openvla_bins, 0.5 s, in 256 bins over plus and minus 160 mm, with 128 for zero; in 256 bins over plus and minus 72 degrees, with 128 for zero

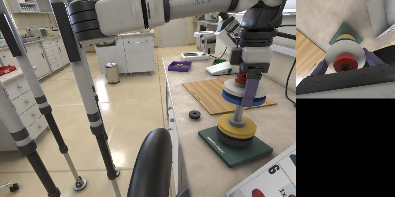R 252 -17 411, 8 88 47, -34 47 -81, 99. Base. Camera 1140, -8 -88 -47

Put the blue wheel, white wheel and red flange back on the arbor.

130 153 141 128 128 128 206 128 128 128
